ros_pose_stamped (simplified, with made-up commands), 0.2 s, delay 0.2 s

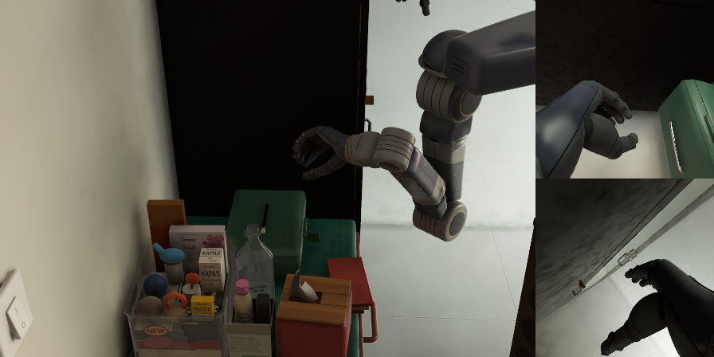R 459 77 428, 0 0 -100, 100 0 0, 96, tips 15 -12 123, 21 106 124, 4 106 125, -13 107 122, -28 104 102. L 198 464 209, 37 66 -65, -93 25 -28, 23, tips 15 -27 124, 21 -65 126, 4 -65 125, -12 -65 122, -28 -68 109. Camera -1004 970 984, 81 -28 -52, -35 -94 -4
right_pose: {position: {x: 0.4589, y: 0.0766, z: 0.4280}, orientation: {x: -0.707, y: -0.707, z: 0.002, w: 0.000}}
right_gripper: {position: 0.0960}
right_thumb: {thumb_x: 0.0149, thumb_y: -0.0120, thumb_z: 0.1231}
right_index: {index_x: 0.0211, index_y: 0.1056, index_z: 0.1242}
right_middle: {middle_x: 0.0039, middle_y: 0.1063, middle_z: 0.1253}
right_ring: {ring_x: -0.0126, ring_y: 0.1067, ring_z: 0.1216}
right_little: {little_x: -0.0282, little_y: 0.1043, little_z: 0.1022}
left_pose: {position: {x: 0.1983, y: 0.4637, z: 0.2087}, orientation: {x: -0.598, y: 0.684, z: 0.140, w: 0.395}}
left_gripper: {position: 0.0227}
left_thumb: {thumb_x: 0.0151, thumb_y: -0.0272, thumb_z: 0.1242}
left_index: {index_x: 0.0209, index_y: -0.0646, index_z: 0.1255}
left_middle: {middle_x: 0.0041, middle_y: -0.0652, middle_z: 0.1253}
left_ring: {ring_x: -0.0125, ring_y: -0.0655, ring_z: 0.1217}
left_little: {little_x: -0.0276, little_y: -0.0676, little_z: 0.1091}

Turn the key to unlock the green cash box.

right_pose: {position: {x: 0.4586, y: 0.0769, z: 0.4278}, orientation: {x: -0.707, y: -0.707, z: 0.001, w: 0.000}}
left_pose: {position: {x: 0.1701, y: 0.4418, z: 0.1374}, orientation: {x: -0.473, y: 0.738, z: 0.189, w: 0.444}}
left_gripper: {position: 0.0207}
left_thumb: {thumb_x: 0.0151, thumb_y: -0.0290, thumb_z: 0.1246}
left_index: {index_x: 0.0210, index_y: -0.0647, index_z: 0.1252}
left_middle: {middle_x: 0.0041, middle_y: -0.0650, middle_z: 0.1250}
left_ring: {ring_x: -0.0125, ring_y: -0.0657, ring_z: 0.1217}
left_little: {little_x: -0.0276, little_y: -0.0674, little_z: 0.1095}
